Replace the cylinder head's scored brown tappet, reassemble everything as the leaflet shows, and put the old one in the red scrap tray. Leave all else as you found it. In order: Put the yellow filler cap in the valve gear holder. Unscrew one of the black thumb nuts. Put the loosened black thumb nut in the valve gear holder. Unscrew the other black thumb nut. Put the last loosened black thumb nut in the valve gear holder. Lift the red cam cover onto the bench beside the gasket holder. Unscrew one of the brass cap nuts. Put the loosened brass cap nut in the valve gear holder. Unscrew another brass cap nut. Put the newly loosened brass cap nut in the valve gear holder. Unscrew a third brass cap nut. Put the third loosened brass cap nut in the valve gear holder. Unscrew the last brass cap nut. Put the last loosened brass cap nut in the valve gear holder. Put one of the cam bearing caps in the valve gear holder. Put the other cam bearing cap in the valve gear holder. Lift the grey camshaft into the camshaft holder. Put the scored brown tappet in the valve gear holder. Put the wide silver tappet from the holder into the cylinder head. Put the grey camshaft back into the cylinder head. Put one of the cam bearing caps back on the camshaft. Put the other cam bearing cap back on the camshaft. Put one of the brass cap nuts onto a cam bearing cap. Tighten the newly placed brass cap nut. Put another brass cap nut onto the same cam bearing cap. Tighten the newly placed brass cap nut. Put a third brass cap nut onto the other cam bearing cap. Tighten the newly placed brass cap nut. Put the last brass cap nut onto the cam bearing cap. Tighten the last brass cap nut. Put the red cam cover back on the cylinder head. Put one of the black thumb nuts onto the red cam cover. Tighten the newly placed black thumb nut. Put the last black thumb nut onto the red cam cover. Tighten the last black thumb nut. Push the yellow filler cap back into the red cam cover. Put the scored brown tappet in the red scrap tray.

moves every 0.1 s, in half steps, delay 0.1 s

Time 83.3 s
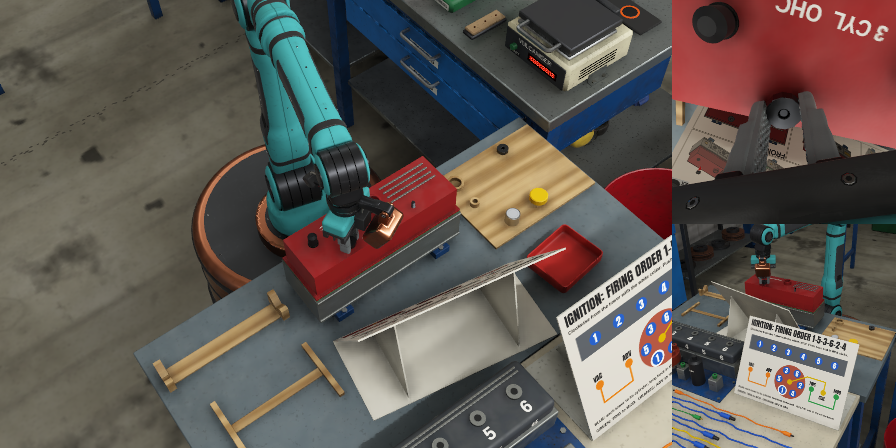C554 R478840479500600500537500593025

R499494504500370500500
R500494504500370500500
R499494504500372500500
R498494504500372500500
R500494503500370500500
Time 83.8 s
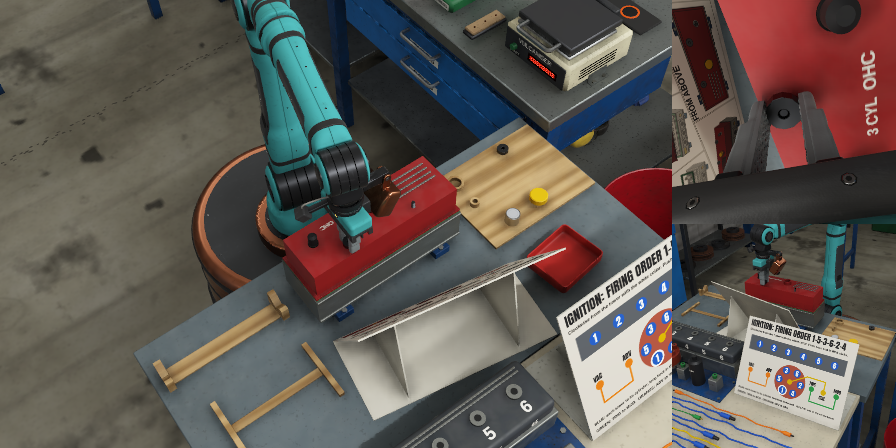C554 R478840479500600500440500580025

R500494503500370500500
R499494503500378500500
R499494503500416500500
hold
hold
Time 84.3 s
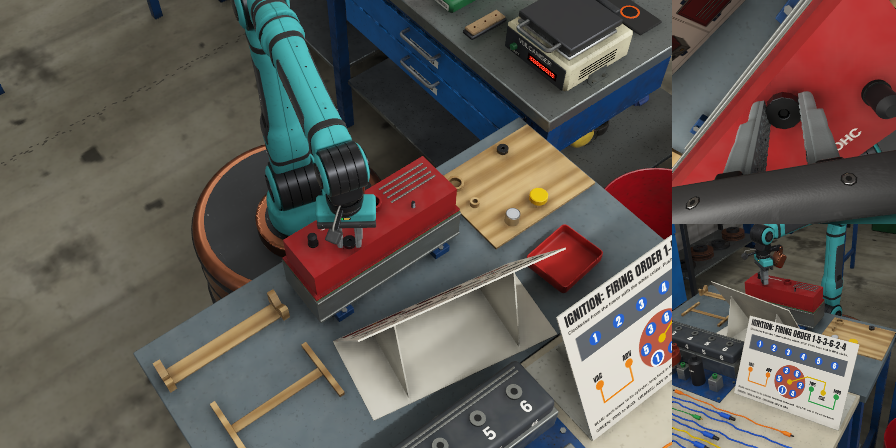C554 R477840479500600500400500496025

R500494502500498500500
hold
hold
R500496502500500500515
R500498502500508500512
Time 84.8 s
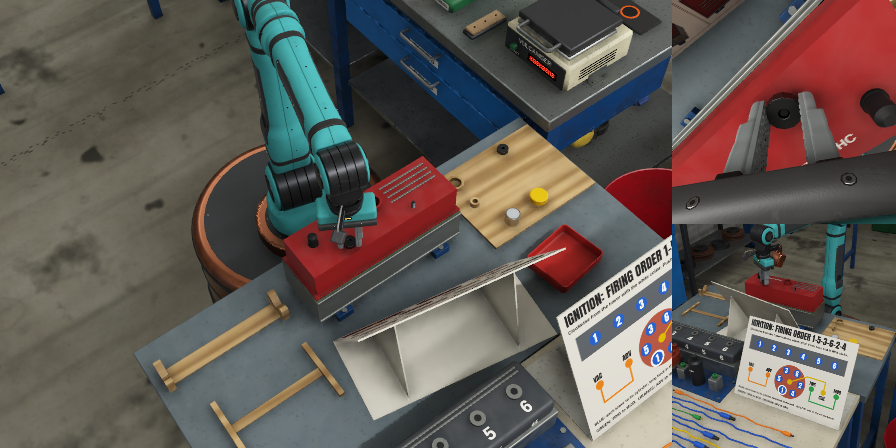C554 R477840479500600500400500494025

R500498502500546500500
R500500502500590500500
R500498502500618500500
R498498502500628500500
R499498503500630500500
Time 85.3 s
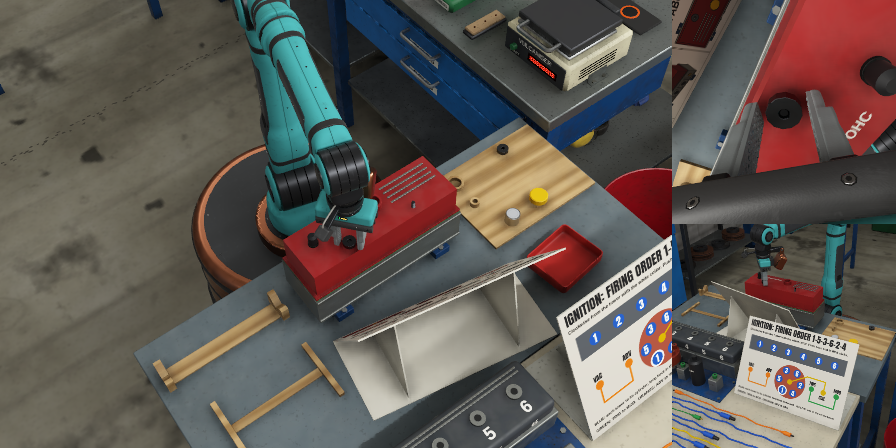C554 R478840479500600500407500538037

R499498503499630498500
R500498503499630499500
R501498503498630499500
R499498502500630500500
R500498502500628500500
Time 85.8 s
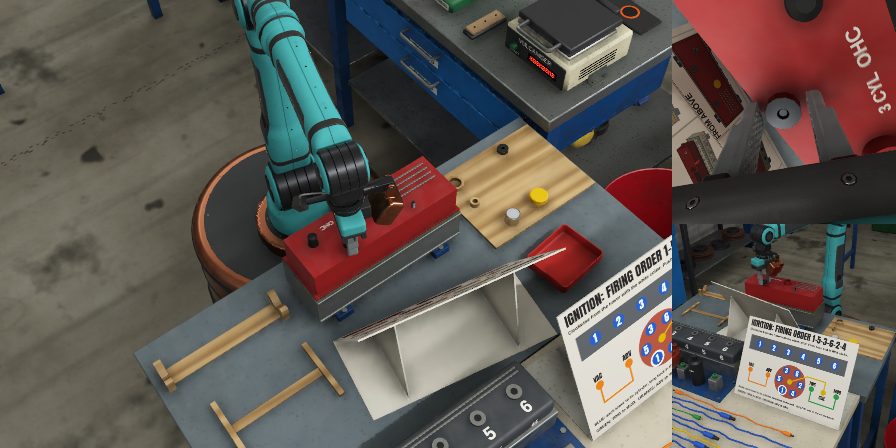C554 R478840479500600500485500599037

R498498502500628500500
R499498502500628500500
R499498503500630500500
R500498503500630500500
R500498503497630500500
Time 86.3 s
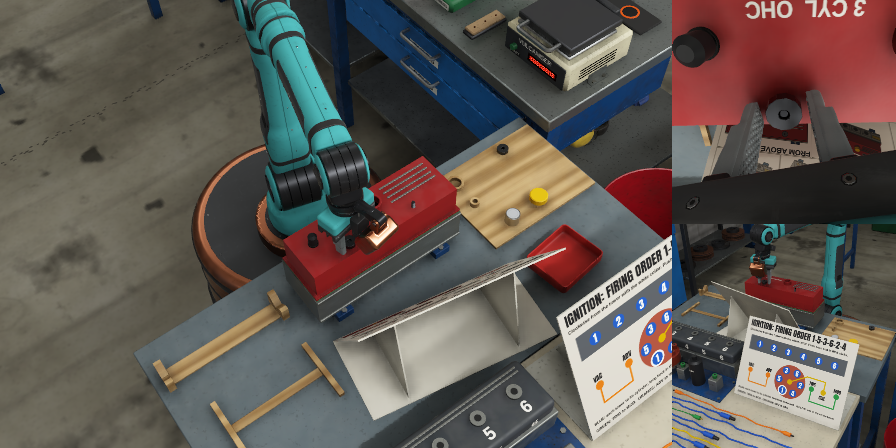C554 R477840479500600500576500564037

R501496503497630501500
R499496502500630500500
R500498502500630500500
R500498502500628500500
R499498503500628500500
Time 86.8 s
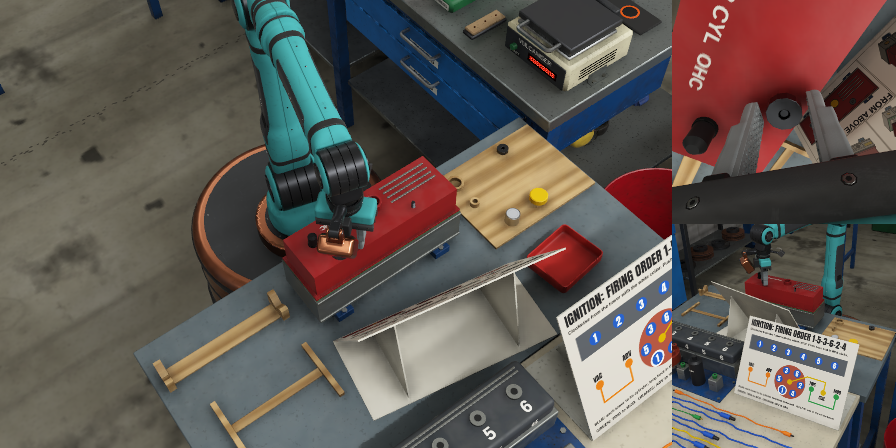C554 R477840479500600500591500458037

R499498503500630500500
R499498501500630500500
R500498503500630500500
R499498502500630500500
R500498502500630500500
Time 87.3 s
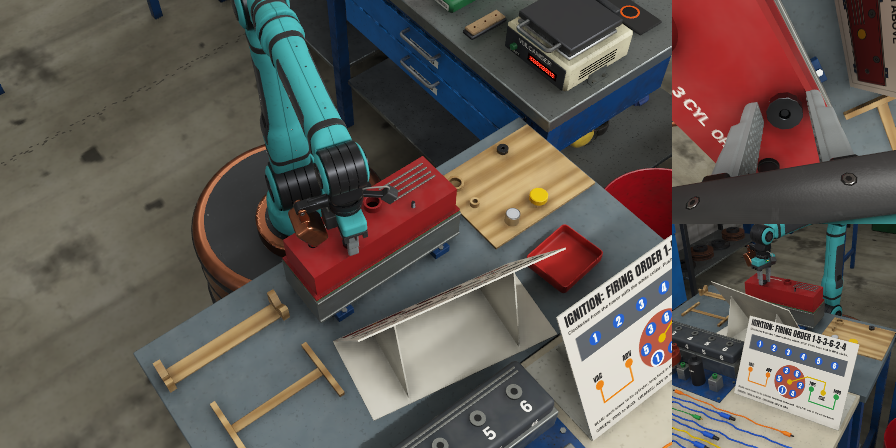C554 R477840479500600500521500402037

R500498502500628500500
R500498502500628500500
R499498503500622500500
R500498503500584500500
R500498503500542500500
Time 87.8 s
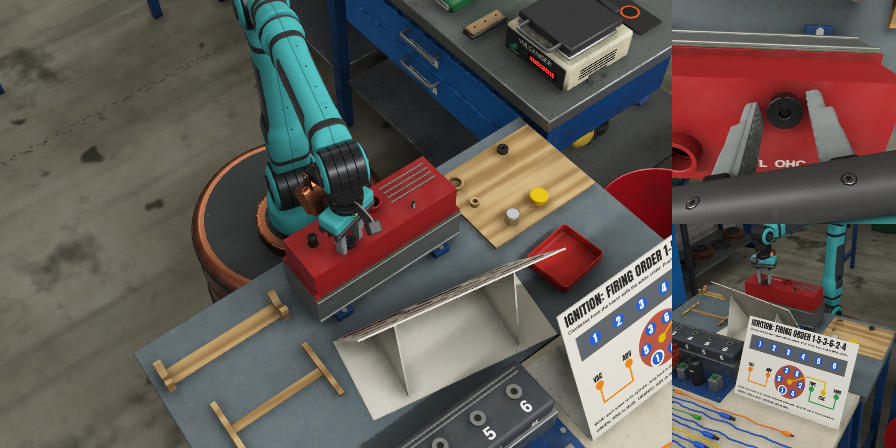C554 R477840479500600499428499431037

hold
R499498502501500498463
hold
hold
R501498503500500500500
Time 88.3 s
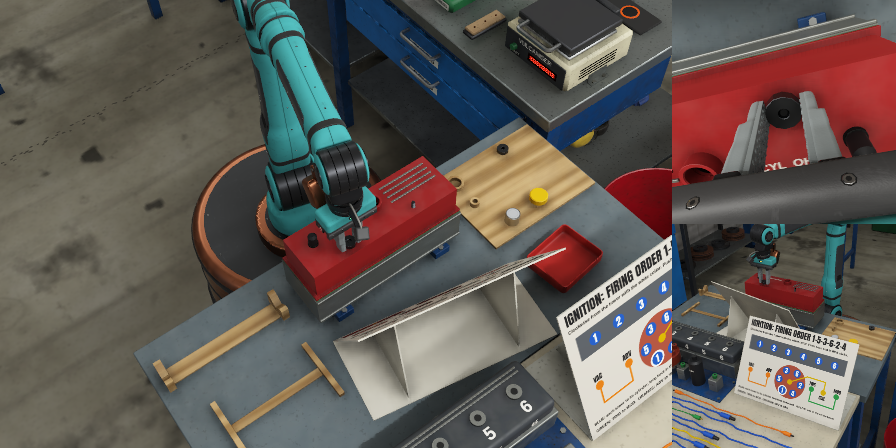C554 R477840479500600500417500445027

R501498503500492500500
R501496503500456500500
R501496503500414500500
R500496503500384500500
R500496503500374500500
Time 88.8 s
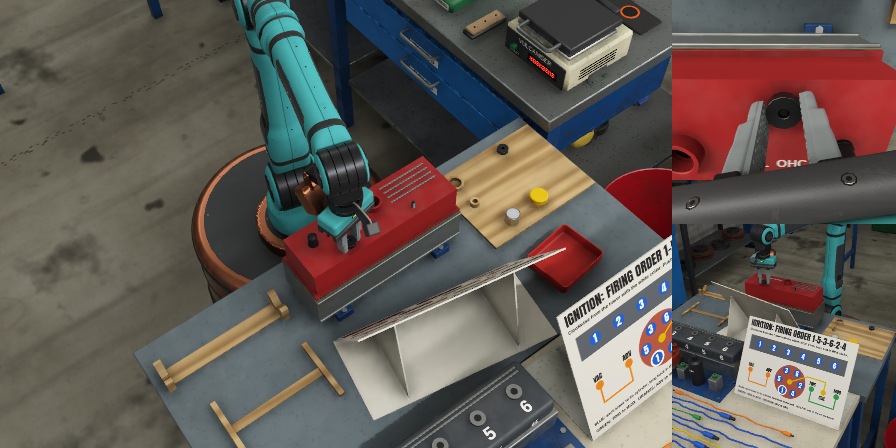C554 R477840479500600500440500420026

R501496502500372500500
R501496504500374500500
R501496504500374500500
R502496504500372500500
R501496504500372500500
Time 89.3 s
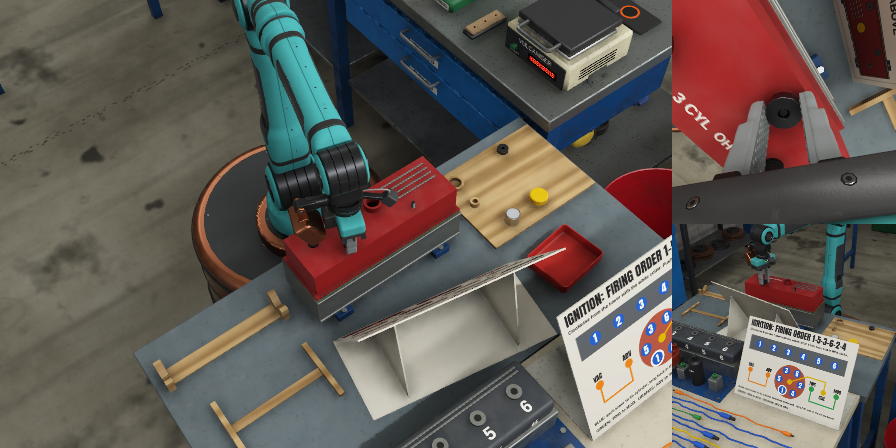C554 R477840479500600500534500406026

R500496504500372500500
R502496504500372500500
R501494504500372500500
R500494504500372500500
R499494504500374500500
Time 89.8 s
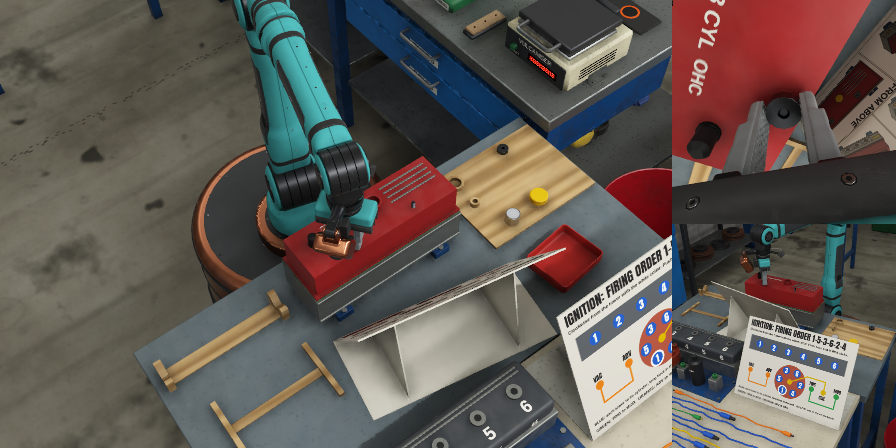C554 R477840479500600500598500478026

R500494504500374500500
R500494504500372500500
R501494504500372500500
R500494504500372500500
R499494504500372500500
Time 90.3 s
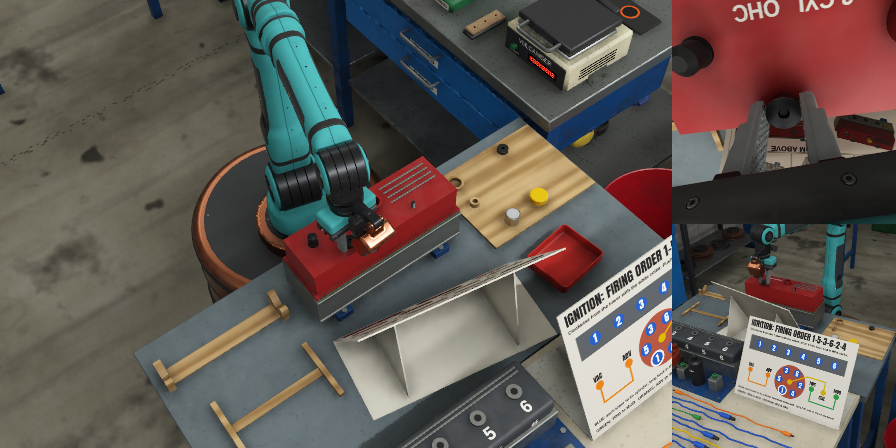C554 R478840479500600500564500577026

R498494504500380500500
R499496503500418500500
hold
R498496502500490500500
hold
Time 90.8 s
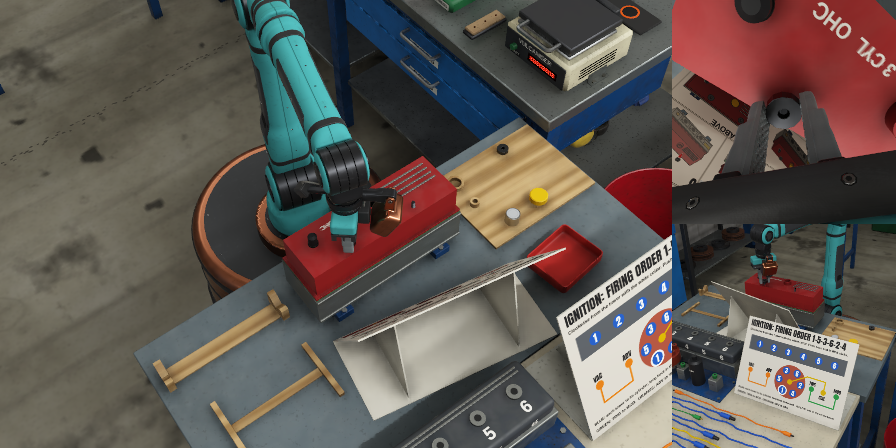C554 R477839479500600500512500599026

R500498502
R500496502
R500482504
R500462504500502500500
R514446512500510500500
R531440522500520500500
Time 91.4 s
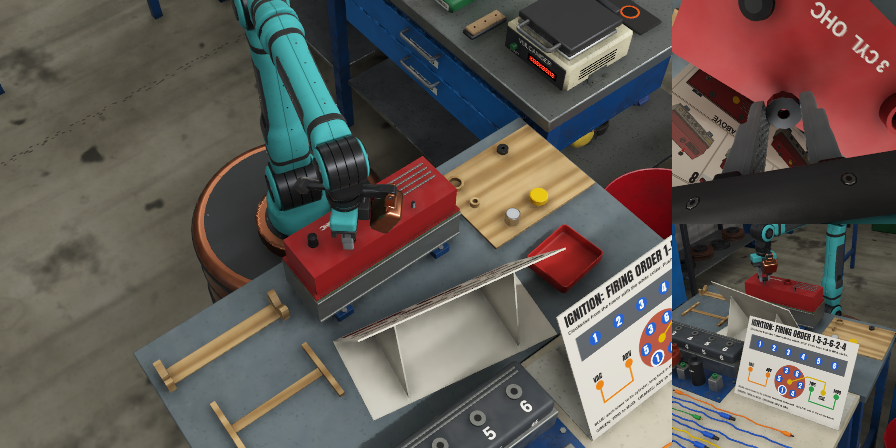C554 R478834480500600500514500599026

R562446540500526500500
R587460554500526500500
R605476564500524500500
R611490567502522499500
R611502568501520497500
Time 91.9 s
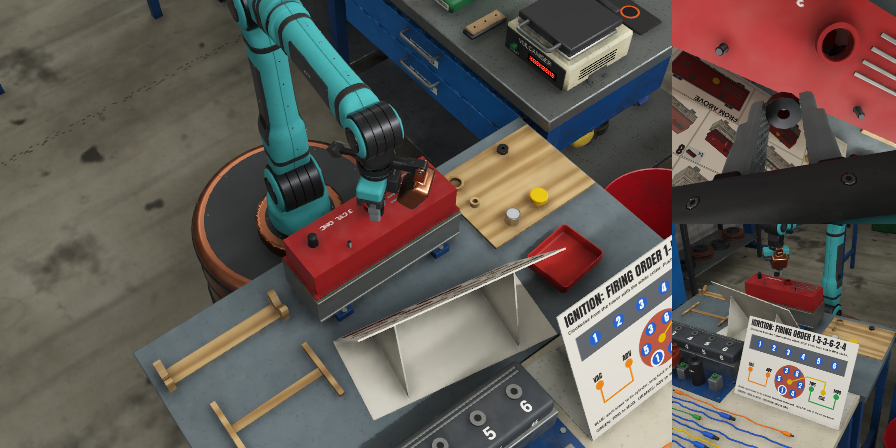C554 R497826491499600499533501594026

R611510569501520497500
R610514569499518498500
R611518568499516498500
R609522567501516497500
R610526567502516499500
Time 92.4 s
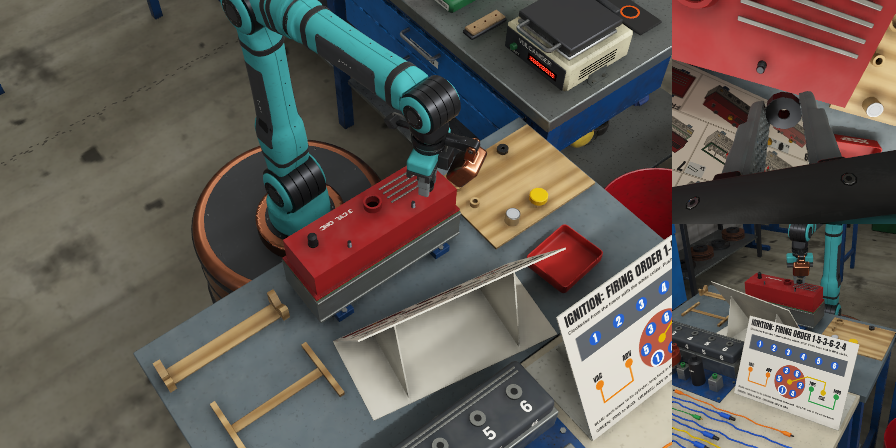C554 R523829506499600499546501589026

R609530567502516499500
R609532565502514499500
R607534565501514497500
R605536564501516497500
R606540565501516497500
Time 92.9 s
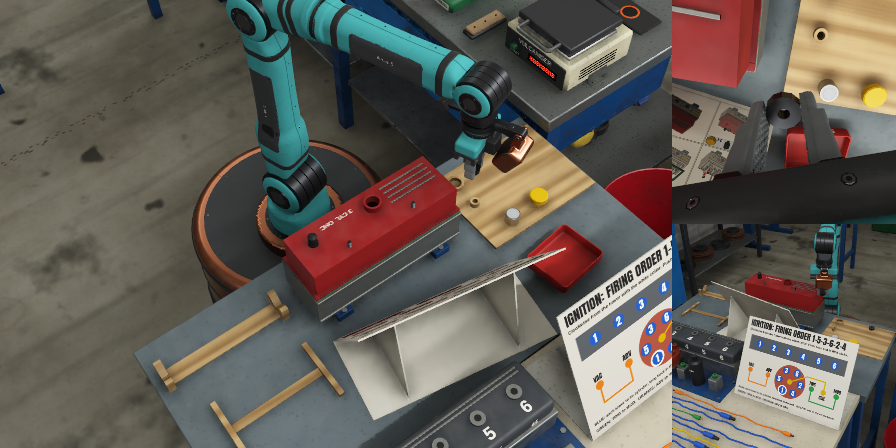C554 R547837520499600500556501583026

R604544564501516497500
R604548563502516499500
R602550561502516499500
R600556561500516500500
R597560559499518498500
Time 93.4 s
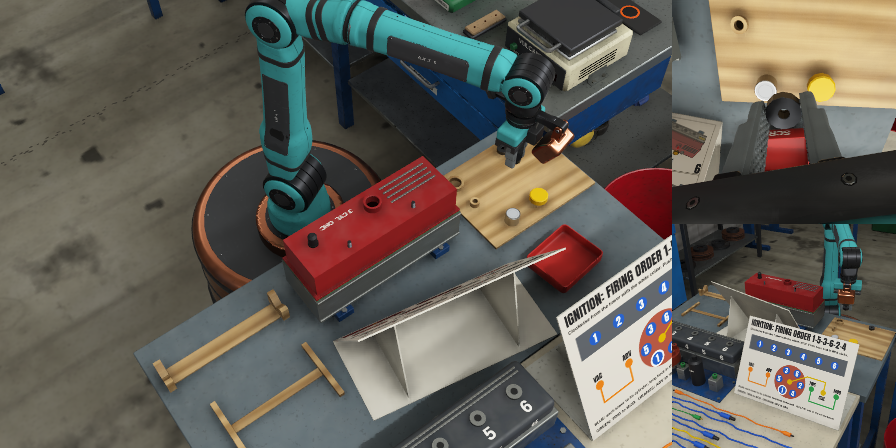C554 R569847533499600500565501576026

R594566558500518497500
R589574554501520499500
R579584548501522499500
R566592540501524499500
R543582527500520497500
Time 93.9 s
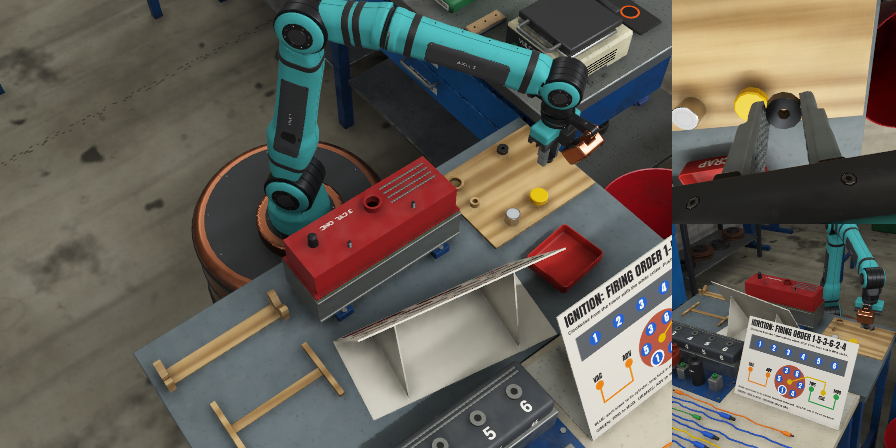C554 R591866546499600500578501563026

R521564515500516497500
R505536506
R499514502
hold
hold
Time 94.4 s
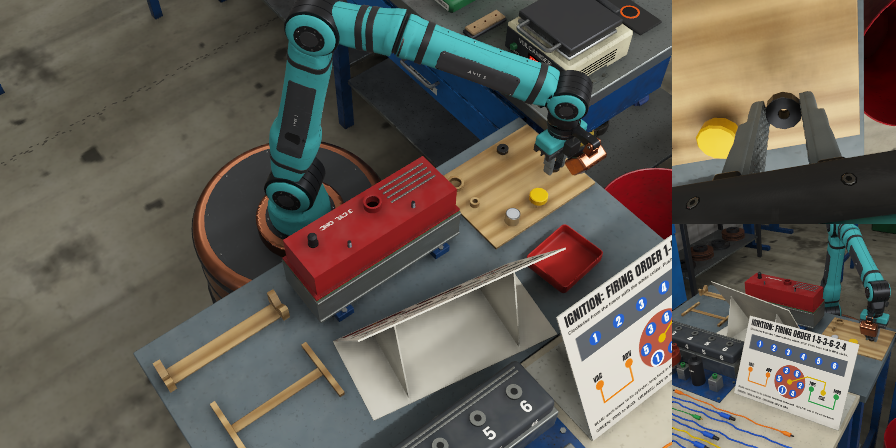C554 R594875548500600500582500557026

hold
hold
hold
R497496498
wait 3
R497510500
R497524500
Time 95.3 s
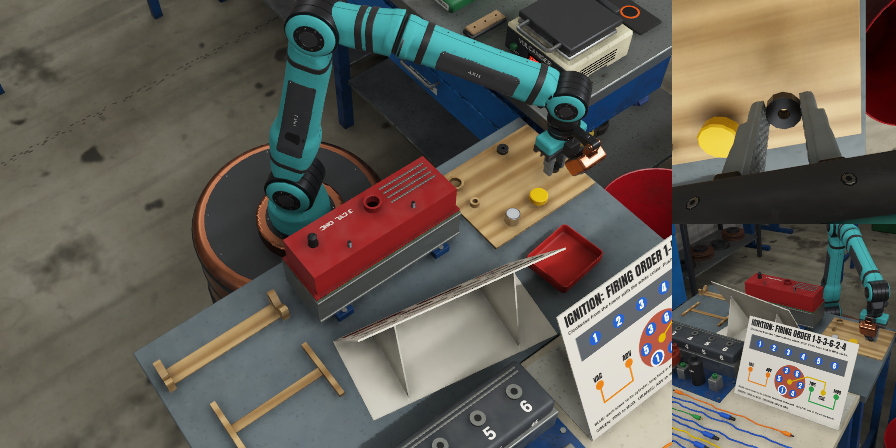C554 R594875548500600500582500557026

R497534500
R497532500
R497526500
R497518500
R497508500
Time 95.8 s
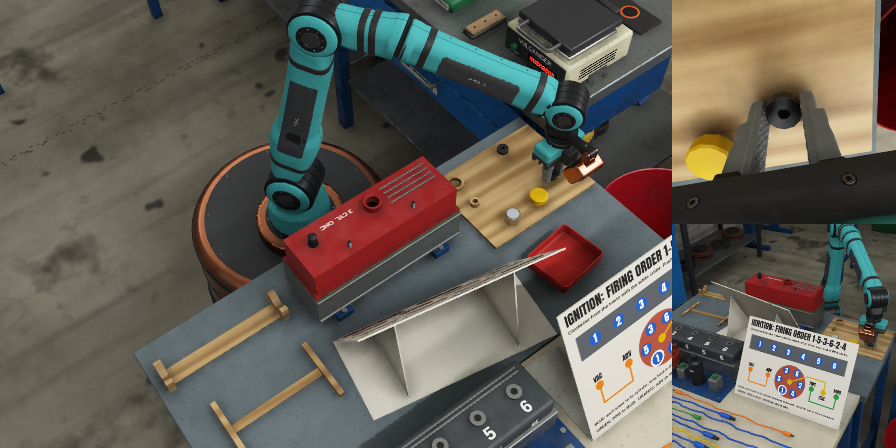C554 R594883548500600500582500557026

hold
hold
R497496500
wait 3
R497498500500500500514
R497498500500500500512
hold
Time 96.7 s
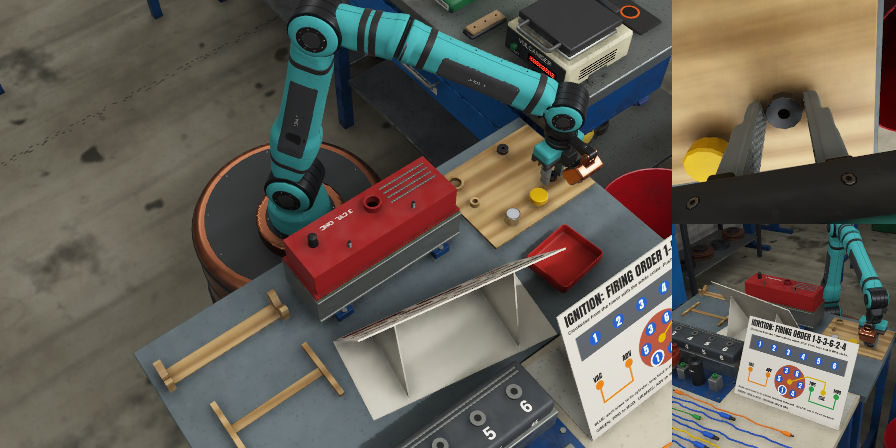C554 R594883548500600500582500557040

hold
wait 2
R497480500500502500500
R497462500500506500500
R494450498500518500500
R488448497500530500500
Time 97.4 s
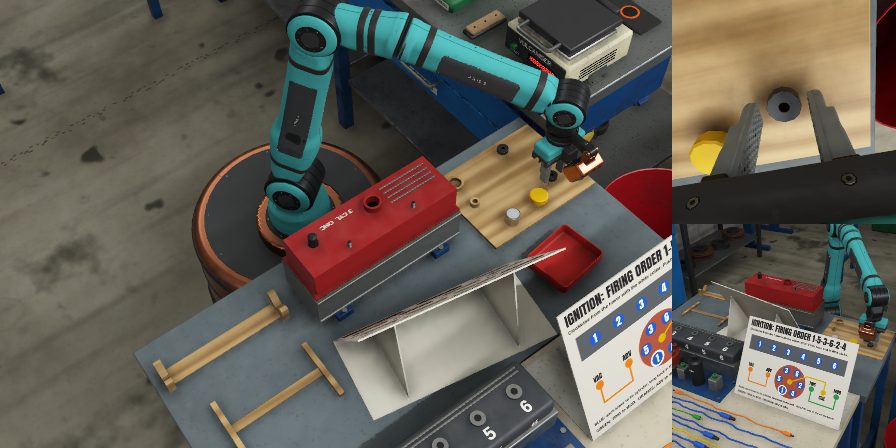C554 R594878548500600500584500554038

R477448492500540500500
R467444489500544500500
R457442484500546500500
R450442480500546500500
R439440475500546500500
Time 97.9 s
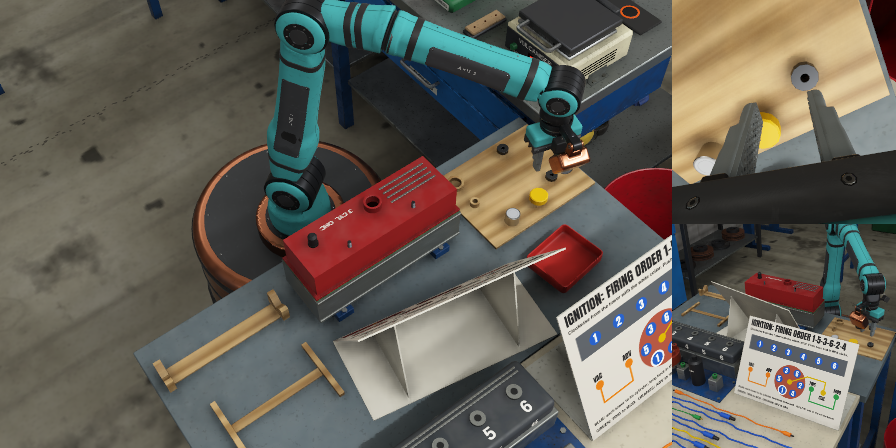C554 R588867545500600500597500526038

R433442472500544500513
R424440468500544500500
R419442465500544500500
R412442463500546500500
R407442462500546502500
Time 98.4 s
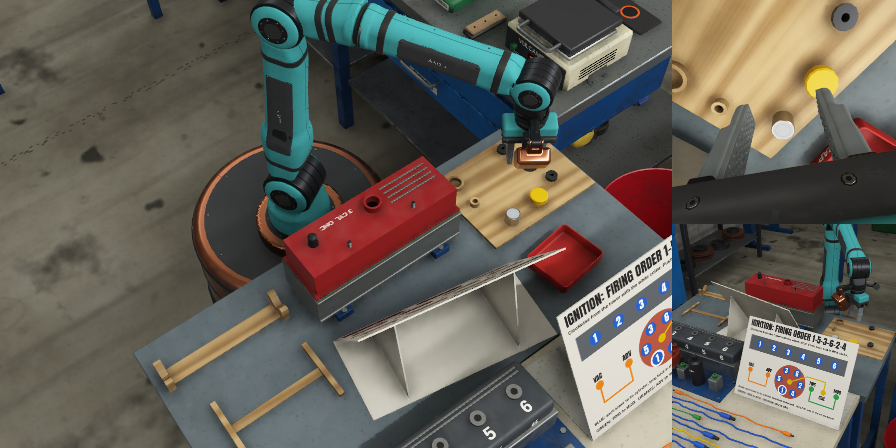C554 R570853537501600500599499487051

R402444461500546502500
R399444460500544502500
R398448457498544501500
R396448455498544501500
R394452456498546501500
